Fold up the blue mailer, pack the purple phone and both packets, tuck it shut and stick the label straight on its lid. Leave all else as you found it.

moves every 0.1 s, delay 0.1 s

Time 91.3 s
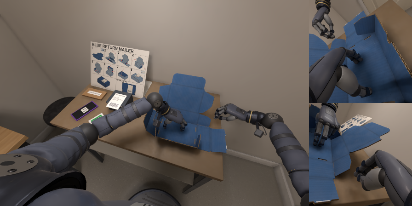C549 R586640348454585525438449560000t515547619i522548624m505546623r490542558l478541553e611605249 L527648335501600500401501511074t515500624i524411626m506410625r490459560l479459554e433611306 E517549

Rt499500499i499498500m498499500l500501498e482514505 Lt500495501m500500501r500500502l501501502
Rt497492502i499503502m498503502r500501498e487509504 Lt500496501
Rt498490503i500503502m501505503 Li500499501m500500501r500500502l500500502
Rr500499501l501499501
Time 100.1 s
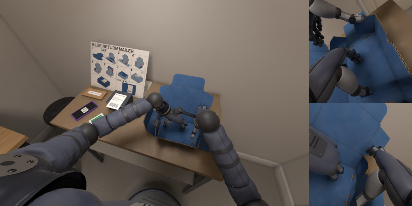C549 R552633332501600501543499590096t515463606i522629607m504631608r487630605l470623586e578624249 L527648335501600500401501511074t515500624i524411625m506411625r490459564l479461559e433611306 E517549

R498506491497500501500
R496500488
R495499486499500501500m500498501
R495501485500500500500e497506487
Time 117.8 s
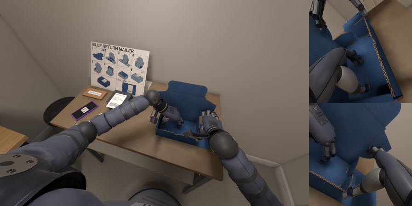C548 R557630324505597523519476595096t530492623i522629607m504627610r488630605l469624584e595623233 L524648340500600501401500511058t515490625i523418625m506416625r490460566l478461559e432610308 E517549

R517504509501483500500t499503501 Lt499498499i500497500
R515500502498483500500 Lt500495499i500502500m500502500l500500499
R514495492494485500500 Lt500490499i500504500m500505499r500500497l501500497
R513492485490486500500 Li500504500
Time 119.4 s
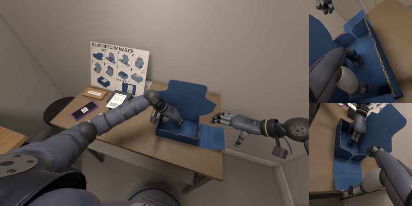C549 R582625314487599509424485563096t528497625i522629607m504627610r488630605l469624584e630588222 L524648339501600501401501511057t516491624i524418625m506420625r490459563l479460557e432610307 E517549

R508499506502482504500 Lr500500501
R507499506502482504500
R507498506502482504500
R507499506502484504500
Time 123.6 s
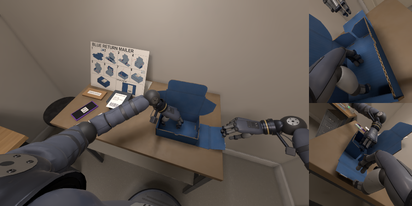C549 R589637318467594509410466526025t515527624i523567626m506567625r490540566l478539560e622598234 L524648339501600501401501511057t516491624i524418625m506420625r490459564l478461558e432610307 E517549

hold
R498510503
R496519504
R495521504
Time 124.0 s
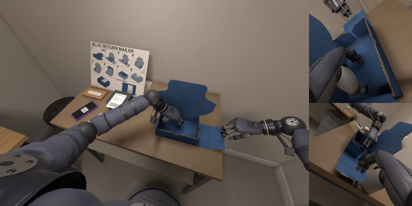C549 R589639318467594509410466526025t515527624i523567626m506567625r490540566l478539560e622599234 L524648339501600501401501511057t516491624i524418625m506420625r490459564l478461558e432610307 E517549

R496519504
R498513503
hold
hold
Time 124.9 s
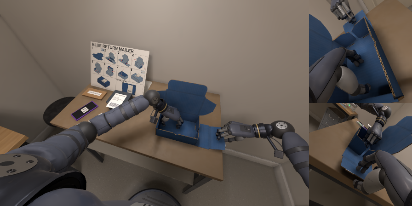C549 R585646319467594509410466526024t515528624i523566626m506566625r490540566l478539560e619602235 L524648339501600501401501511057t516491624i524418625m506420625r490459564l478461558e431610307 E517549

R487490506497500492500t500499500i500494500m500495500
R487488507497500489500i500494500m500495500
R486489507497500488500i500494500m500495500
R485492507496500488500i500494500m500495500
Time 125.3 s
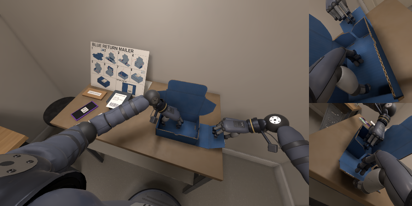C549 R580642321478597506406477527016t515528624i523558626m506559625r490540566l478539560e621599238 L524648339501600501401501511057t516491624i524418625m506420625r490459564l478461558e431610307 E517549

R485495507496500488500i500494500m500495500
R485498507496500487500m500495500
R485501507496500487500t500503500i500498499m501500500
R485503507496500488500t500511498i499496498m500498498r500500499l501500499
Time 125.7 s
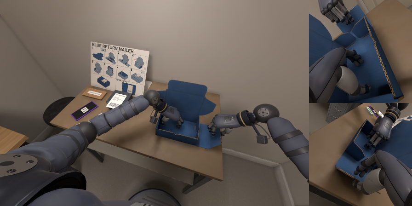C549 R574638323498600501404498528012t515526625i524552626m506553625r490540566l478539560e620596244 L524648339501600501401501511057t516491624i524418625m506420625r490459564l478461558e431610307 E517549

R486503506496500489500t501520494i498492496m500494496r500500497l501500497
R491503505497500493500t503529490i497489495m499490494
Rt503526490m499491495r500500497l501500497
Rt503525490i497490495m499494497r500500497l501500498
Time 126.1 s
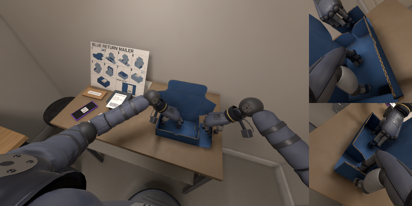C549 R570639324514599496405514528000t515533623i522546623m506548622r490541564l479539557e618596251 L524648339501600501401501511057t516491624i524418625m506420625r490459564l478461558e431610307 E517549

Ri497489495m499494497l500500498
Rt503524491i498488495m500493497r500500497l500500498
Rl500500498
Ri495490495r500501497l500501498
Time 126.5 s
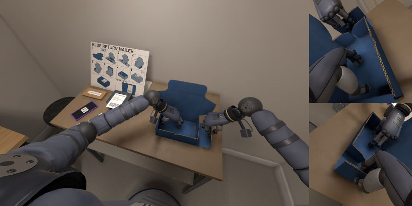C549 R569639324514599496405515528000t515534623i524546624m505547622r490540560l479540555e617596252 L524648339501600501401501511057t516491624i524418625m506420625r490459564l478461558e431610307 E517549

R499500502t502525490l500501498
R495489503499499497500
R490478505497499493500m498495497r500501498l500501498
R484475507496500491500
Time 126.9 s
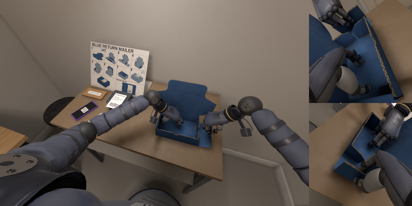C549 R569637324516599496405516528000t516533624i525545624m507546622r490541558l478541552e617595253 L523648339501600501401501511057t516491624i524419625m506420625r490459564l478461558e431610307 E517549

R480477508497500492500
R477481509497499492500i494489495r499501499
R475485509497499492500
R472487510497500492500
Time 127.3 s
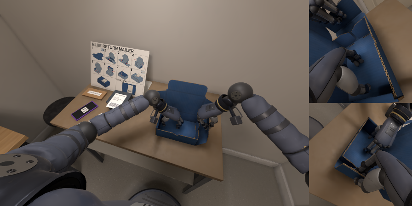C549 R561627326529595492408530526000t516534623i525546624m506547622r490542556l478541551e612591264 L524648339501600501401501511057t516491624i524418625m507419625r490459564l478461558e432610307 E517549

R473490511498500492500t503524490i495487493m499493496r500501500
R482492508499500495500
hold
Ri495486493m502491495
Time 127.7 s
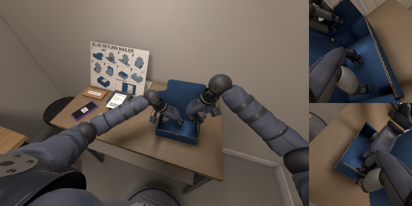C549 R551623329539591488412540525000t515535623i523547625m503548623r490543556l478541551e604588274 L524648339503600500401503511057t516492624i524419625m507420625r490459564l478461558e431610307 E517549

hold
R499498503t502519493i496487494
R499498502500500501500t500508498i498495498m499496498
R501497502501500503500t499500500i501500500m496500500
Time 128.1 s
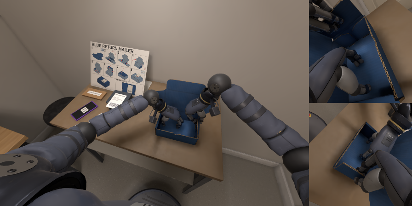C549 R551623329539592489412540525000t516535623i523548625m507547623r490543556l478541551e604588274 L524648339503600500401503511057t516492624i524419625m507420625r490459564l478461558e431610307 E517549

R499497503502500506500t500499500i502502500m496502500
R495501503502500508500t500498499i502506501m498503499 Lm500498500
R490505505502500511500t500497499i501505500m499504499
R488507506503500515500t500490500i501516500m499513501r500498503l500499503
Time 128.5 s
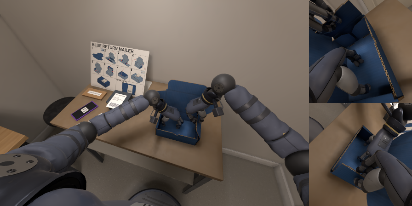C549 R549622330531595491409532526003t515532624i523550625m503550623r490543556l478541551e605590273 L524648339501600501401501511057t516491624i524418625m506419625r490459564l478461558e431610307 E517549

R487509506504500517500t500487500i501516500m500516502r500497504
R487513506505500518500t500489500i500514500m502514502r500498506l501498506
R490516505505500518500t500492500m502508501
R494517504505500517500i499502500m503504500l500500503
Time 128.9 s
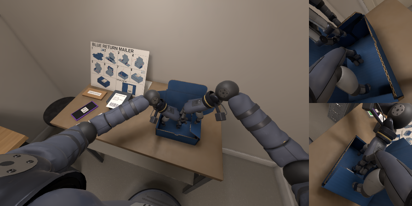C549 R542626332507600498404507527032t515519624i525567625m503565625r490540560l478540554e605597267 L524648339501600501401501511058t516491624i524418625m506418625r490459564l478461558e432610307 E517549

R498518503505500517500t500499501m503502500r500500502l500500502
R501519502504500517500t499501501m501504501r500500502
R510504498503500514500t499502501m502506502r500500502l501500502
R521482495502499510500t498502500m502507503r500500502
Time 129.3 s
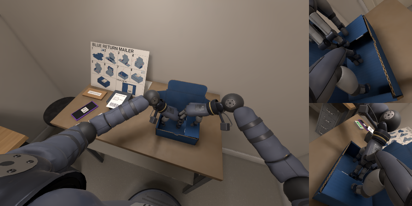C548 R540631333480598506406479528035t516517624i524569625m505564623r490540564l478539558e606605258 L523648340501600501401501511058t515490624i524417625m506417625r490459564l478461558e431610307 E517549

R534475493502499507500
R543481490501500506500t500501500m500499500
R548489488500500505500t500501500
R549495488500499503500t500502500e520488477
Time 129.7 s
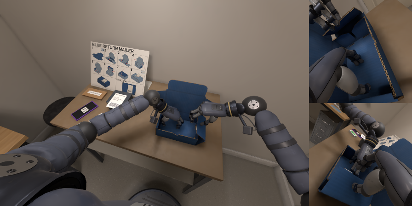C549 R553622329468594510409467526036t514519624i524569625m507571626r490540566l479539559e613603249 L524648339501600501401501511058t516491624i524418625m507418625r490459564l478461558e432610307 E517549

R549500489500499504500
R548504489501500505500t500503500
R532504493501500504500t500504500
R512502499
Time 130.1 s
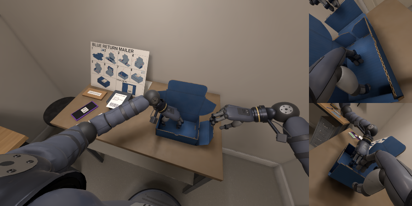C549 R574620323462592511412460525033t515521624i524569625m507569625r490540566l479539559e620599238 L524648339501600501401501511058t516491624i524418625m507418625r490459564l478461558e432610307 E517549

hold
hold
R500502503
hold
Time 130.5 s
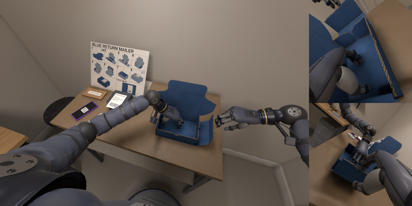C549 R577621322461591511412459525030t515524624i524569625m507569625r490540566l479539559e621599237 L524648339501600501401501511058t516491624i524418625m507417625r490459564l478461558e432610307 E517549

R502508502500500502500t500493500i500507500m500507500
R504524502501500507500t500492500i500508500m500508500
R501533503503500511500i500507500
R491525505503500511500
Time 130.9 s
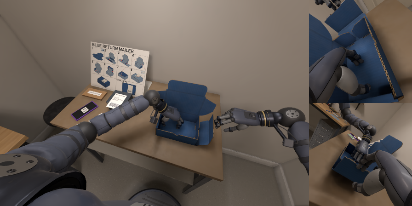C549 R578625322456589512414455525040t515519624i524574625m507575626r490540566l479539559e619601236 L524648339501600501401501511058t516491624i524418625m507417625r490459564l478461558e432610307 E517549

R480514508502500509500
R473505511502500508500
R470501511502500506500
R471502511501500504500
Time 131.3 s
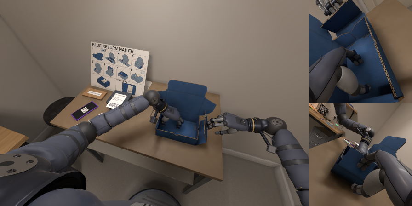C549 R569631324443581516422441522046t515516624i524577625m507577625r490540566l479539559e612609237 L524648339501600501401501511058t516491624i524418625m507418625r490459564l478461558e432610307 E517549

R472504510e491506507
R474505510
R477505509499500496500
R484505507497500490500
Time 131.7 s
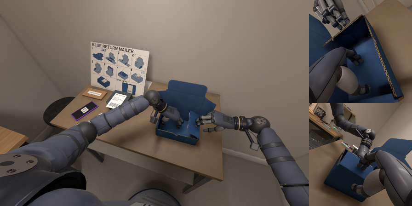C549 R557632328440578517425438522046t515516624i524577625m506577625r490540566l479539559e608612241 L524648339501600501401501511058t516491624i524418625m507418625r490459564l478461558e432610307 E517549

R491505506496501486500m500501500
R495505504495500485500
R496505503495500485500
R496505504495500484500
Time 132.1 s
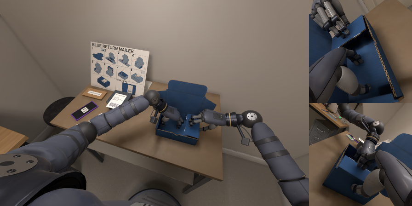C549 R552634329456589512414454524047t515516624i524577625m506578625r490540566l479539559e609609245 L524648339501600501401501511058t516491624i524418625m507418625r490459564l478461558e432610307 E517549

R497505504496500486500
R498503503498500493500t501501500
Rm499500500
hold
